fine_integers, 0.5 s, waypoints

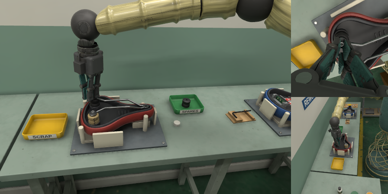R 691 375 123, -5 5 -100, -77 -64 0, 8. Camera 87 383 511, 78 -27 -56, -30 -95 5
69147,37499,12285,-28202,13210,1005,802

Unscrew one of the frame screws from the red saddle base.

68761,36234,12174,-31291,-2192,1180,0
